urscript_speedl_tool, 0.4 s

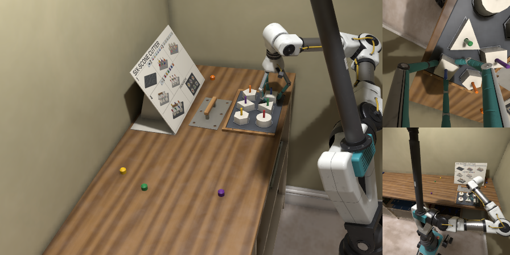R 252 1040 1605, -1 99 14, -95 -6 30, 51, tips 0 -30 199, 29 16 199, -29 16 199. Base. Camera 1074, -4 59 81, 100 7 0

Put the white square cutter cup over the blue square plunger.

speedl(in_tool([0.000, 0.000, 0.000, 0.00, 0.00, 0.00]), a=5)
rq_move(170)
set_thumb([0.000, -0.017, 0.002])
set_index([0.037, 0.013, 0.006])
set_middle([-0.033, 0.013, 0.005])
set_base([0.000, 0.000, 0.000])
